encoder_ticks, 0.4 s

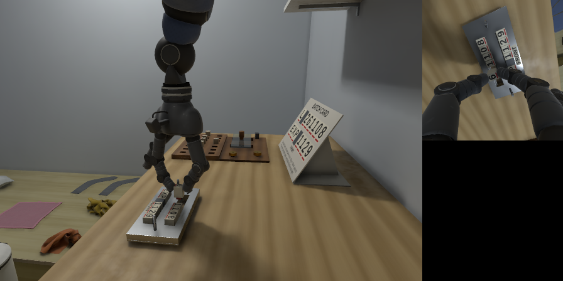R joints 91 118 -121 126 -65 -17 27, 218 -678 877, 0 0 -100, 39 92 1, 63, tips 0 -19 176, 15 16 177, -15 118 160. Torso joints 835. Base. Camera -298 -848 1122, 94 18 -27, 19 -98 -1
3082,3389,673,3478,1311,1850,2357,63,0,-19,176,15,16,177,-15,118,160,835,0,0,2048

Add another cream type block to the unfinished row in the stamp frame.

3081,3382,658,3478,1326,1829,2364,48,0,-13,175,15,9,175,-15,119,160,835,0,0,2048
